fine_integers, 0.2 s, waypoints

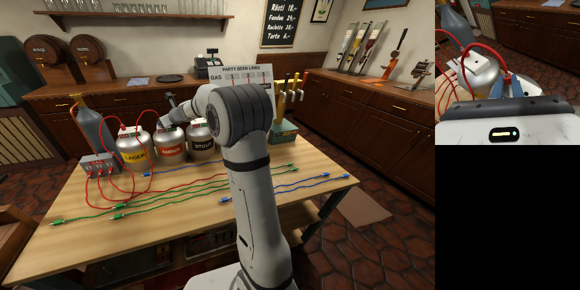R 726 231 1036, 65 59 -49, 67 -74 1, 16. Base. Camera 8 129 1396, 78 -20 -60, -24 -97 0
72588,23110,103638,-22710,-8802,-13377,1627,0,0,0

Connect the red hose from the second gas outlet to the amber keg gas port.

72603,23115,103616,-22713,-8804,-13376,2684,12,-1,-1
